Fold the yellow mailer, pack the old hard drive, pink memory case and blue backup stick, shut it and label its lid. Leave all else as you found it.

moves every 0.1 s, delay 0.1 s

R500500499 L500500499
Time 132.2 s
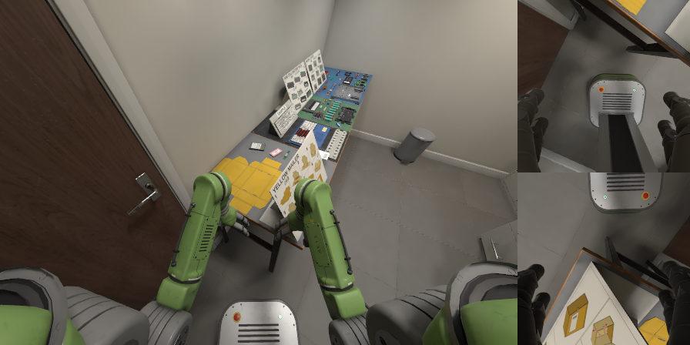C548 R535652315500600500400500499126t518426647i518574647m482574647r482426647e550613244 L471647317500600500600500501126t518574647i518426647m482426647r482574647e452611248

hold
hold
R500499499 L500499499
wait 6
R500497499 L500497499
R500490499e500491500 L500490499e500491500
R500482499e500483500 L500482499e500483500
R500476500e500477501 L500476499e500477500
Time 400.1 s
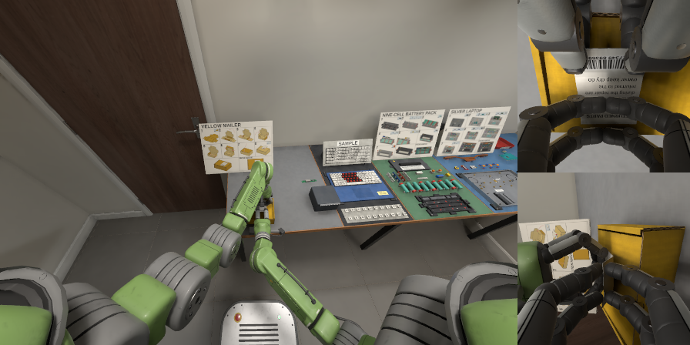C548 R504678351499538593501593462000t518493646i518509646m482509647r482491645e556641238 L503686370500600506400500500000t518507628i518496628m482494629r482505629e473624295

Ri500514501m500510499r500493501 Lm500513493
Rt500495500i500515502m500509499 Lt500493498i500512495
Ri500514502m500508500 L498510496
Ri500514502
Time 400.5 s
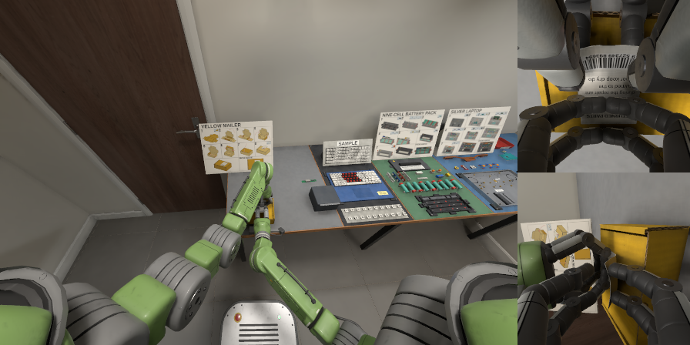C548 R504677352499537593501593463015t518482646i518514645m482516646r482483646e556641239 L503686370500600506400500500000t518507628i518496628m482494630r482505630e473624295

Ri500514502
R500505497i500514503
R500505495i500515503m500505501
R501504493m500504501
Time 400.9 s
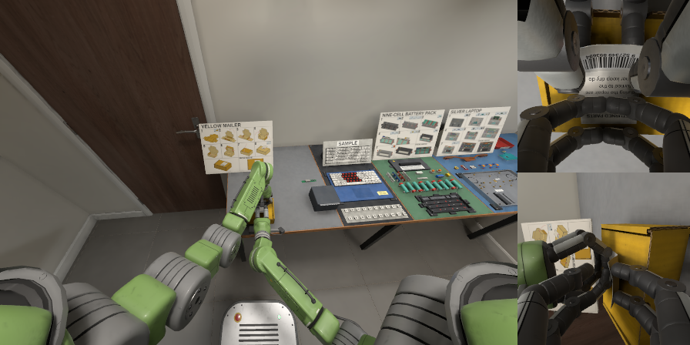C548 R503676352499537593501593463018t518482647i518516645m482519646r482483646e556641239 L503686370500600506400500500000t518507628i518496628m482494630r482505630e473624296

R501504490i500515503
R501504487m500502500
R503503485499500500500m500499499
R513498483497500501500i500512502m500496498
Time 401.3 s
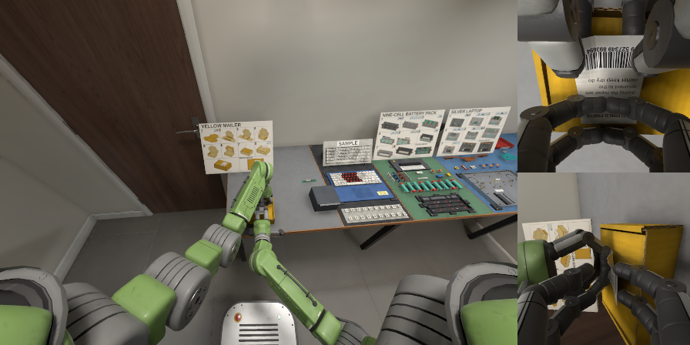C548 R504676349500537593501593463022t518482647i518521647m482524648r482483646e558641237 L504686369500600506400500499000t518507628i518496628m482494630r482505630e473624295

R525493486495500501500t500496500i500513500m500500499r500495500
R538489489493500500500t500491500m500506500r500490500
R546486490492500499500t500488500i500502498m500510500r500487500
R548482490489500500500i500496499m500508500
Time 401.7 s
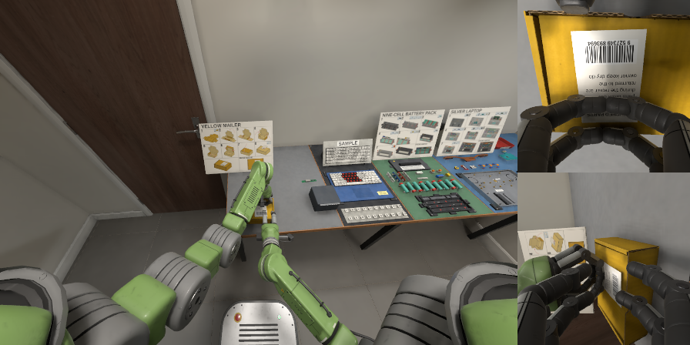C548 R516674342499546589500589454043t518476647i518535648m482524647r482477646e565636225 L503686370500600506400500500000t518507628i518496628m482494630r482505630e473624295

R548479490486501500500r500495500
R547478489485501499500
R542480490485500499500
R525487494491499500500
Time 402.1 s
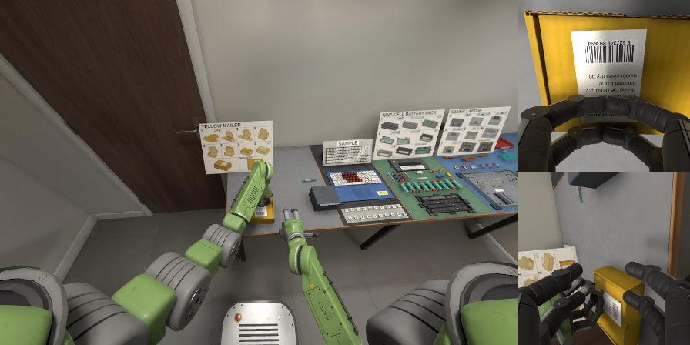C548 R535666338500560580500580440046t518469647i518531647m482530647r482470647e560631215 L503686370500600506400500500000t518507628i518496628m482494630r482505630e473624296

R509495498
hold
hold
hold
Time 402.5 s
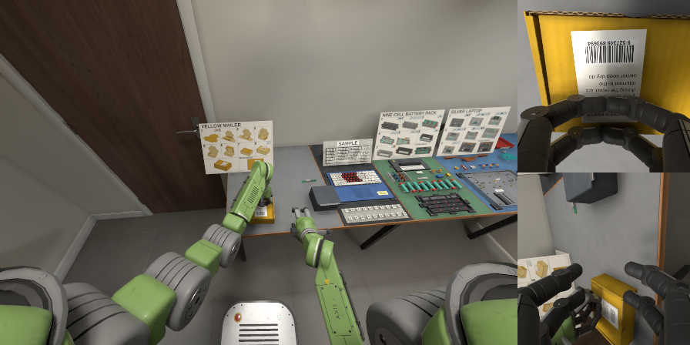C548 R542663336499566575501575434046t518469647i518531647m482530646r482470647e555629214 L503686370500600506400500500000t518507628i518496628m482494630r482505630e473624296

hold
R499501501
R499502501
hold
hold
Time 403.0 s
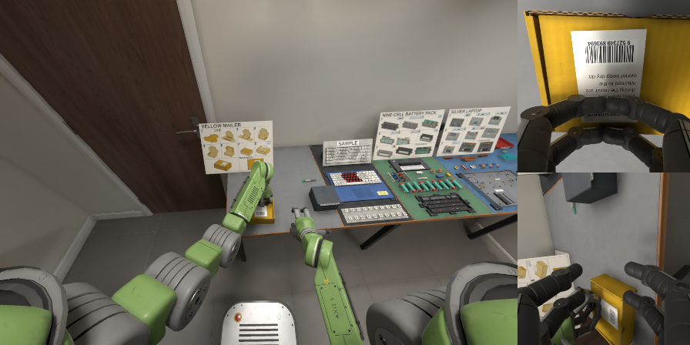C548 R541663336499566575501575434046t518469647i518531647m482530646r482470647e555630214 L503686370500600506400500500000t518507628i518496628m482494630r482505630e473624296

hold
L498501493498500500500
L498494490
L498498489498500501500t500492496
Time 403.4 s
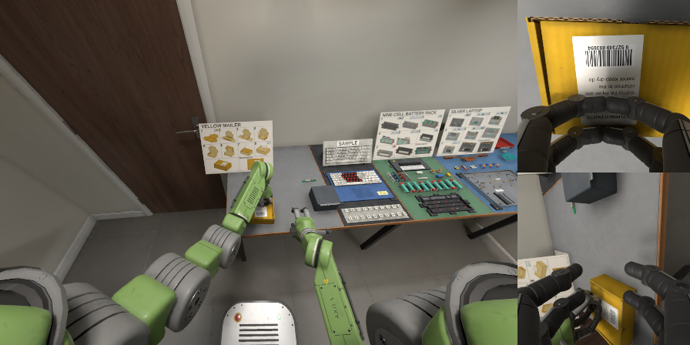C548 R541664336499567575500575433046t518469647i518531647m482530646r482470647e555629213 L503685367500600504400500500000t518507630i518497630m482494630r482505630e472625294

L499506489498500501500r500487492
L499508491498500500500
L499504492
L499499488500500500500
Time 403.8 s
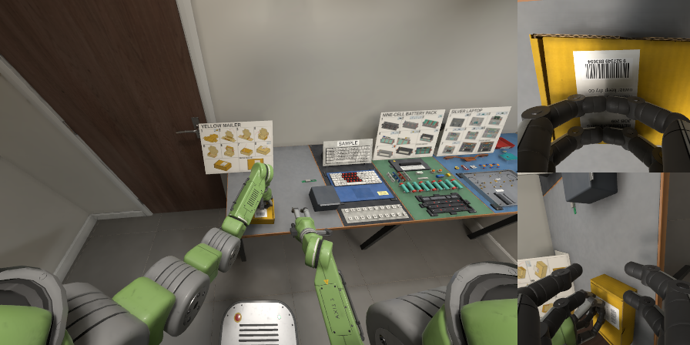C548 R541663336499566575501575434046t518469647i518531647m482530646r482470647e555629213 L503686365500600503400500499000t518507630i518496630m482494630r482505630e472625293

L499494485
L499499488
L500508492501500500500
L500508495
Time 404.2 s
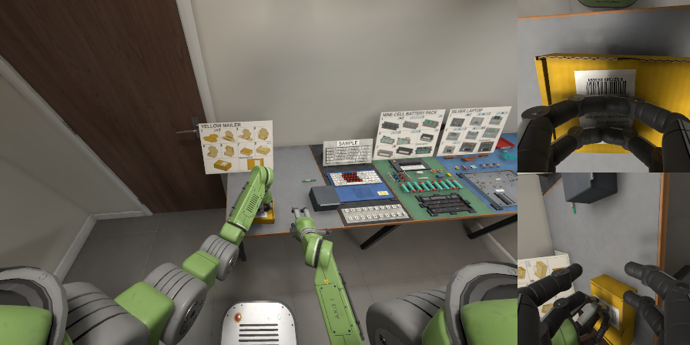C548 R541663336499566575500575434046t518469647i518531647m482530646r482470647e555629213 L503686360500600504400500499000t518507630i518496630m482494630r482505630e471629288

L499504495
L499498490
L499493484
L499498487
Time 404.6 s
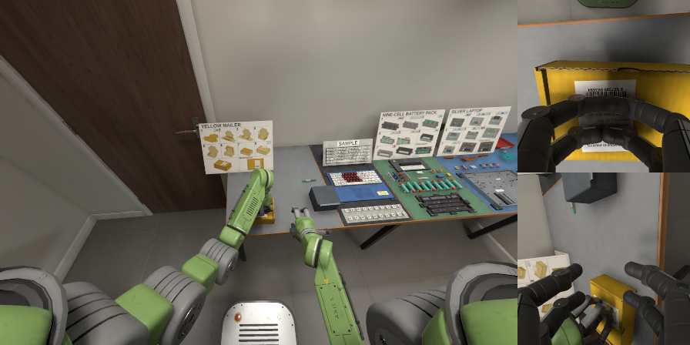C548 R541664336499567575500575433046t518469647i518531647m482530646r482470647e555629213 L503685357500600504400500500000t518507630i518496630m482494630r482505630e470630286

L499509492
L500509497
L500505498
hold
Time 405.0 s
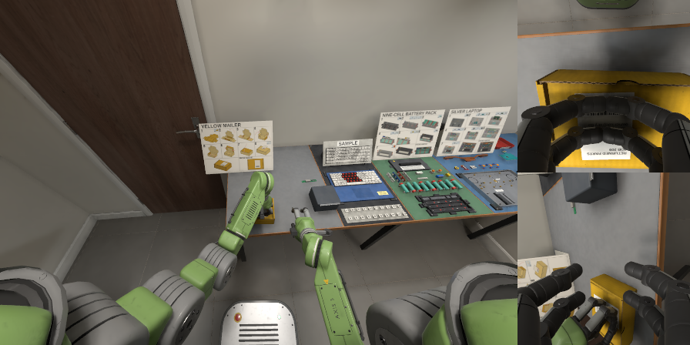C548 R541663336499566575501575434046t518469647i518531647m482530646r482470647e555629214 L503686356500600505400500499000t518507630i518497630m482494630r482505630e470632284

hold
L493485500t500493496i500511493m500513493
L485466502501500500500t500500499i500502497m500504496r500496496
L475457508504500500500t500514501i500485501m500487500r500514500
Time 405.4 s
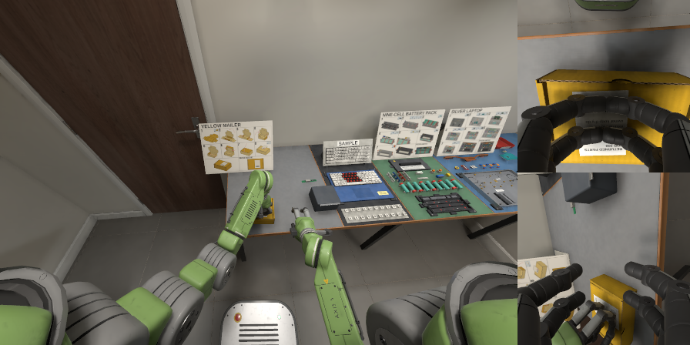C548 R541664336499566575500575434046t518469647i518531647m482530646r482470647e555629213 L501682355500600505400500500000t518507630i518496630m482494630r482505630e469632283

L465461510505500500500t500523502i500473501m500476501r500525501
L460464511505500500500t500522502i500474501m500476501r500525501
L459464511505500501500
L459464512505500501500i500493500r500507500
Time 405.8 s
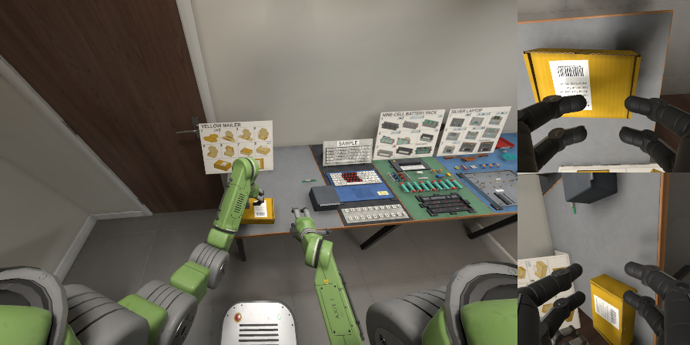C548 R541663336499566575501575434046t518469647i518531647m482530646r482470647e555629213 L485664360500599513400500500045t518531632i518471630m482471631r482529631e463630284

L463467511505500501500
L476479507m500499500
Lt500499499
hold
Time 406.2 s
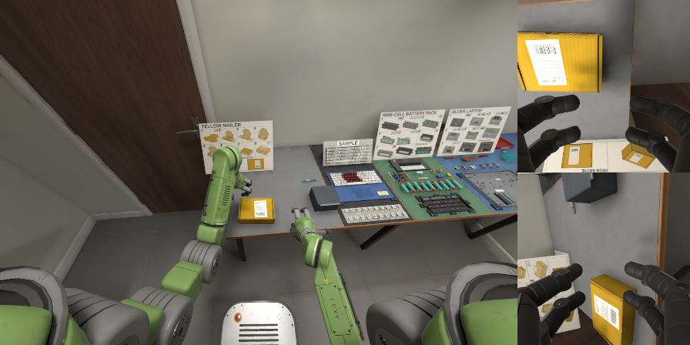C548 R541664336499566575501575434046t518469647i518531647m482530646r482470647e555629213 L475655364500598518400500500048t518533632i518468631m482468630r482532631e460628285

hold
hold
hold
R478506502497501500500 L485489500501512502500
